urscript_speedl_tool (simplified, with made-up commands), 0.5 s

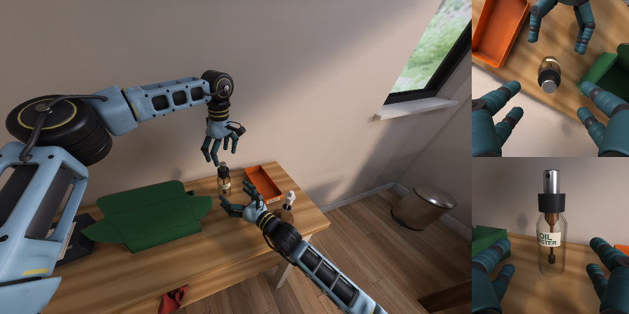R -4 463 381, -65 5 76, 76 0 65, 94, tips 19 -55 131, 19 55 131, -19 55 131, -19 -55 131. L -50 320 434, 0 100 0, -60 0 -80, 70, tips 19 43 131, 19 -43 131, -19 -43 131, -19 43 131. Base. Camera 537, 0 61 80, 100 0 0

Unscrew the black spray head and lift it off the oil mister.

right: speedl(in_tool([-0.008, 0.005, 0.058, 0.00, 0.00, 0.00]), a=5)
right: rq_move(67)
right: set_thumb([0.000, 0.013, 0.002])
right: set_index([0.000, -0.011, 0.000])
right: set_middle([0.000, -0.012, 0.000])
right: set_ring([0.000, 0.012, 0.000])
left: speedl(in_tool([0.003, -0.002, 0.072, 0.00, 0.00, 0.00]), a=5)
left: rq_move(129)
left: set_thumb([0.000, -0.017, 0.000])
left: set_index([0.000, 0.016, 0.000])
left: set_middle([0.000, 0.016, 0.000])
left: set_ring([0.000, -0.015, 0.001])
set_base([0.000, 0.000, 0.000])
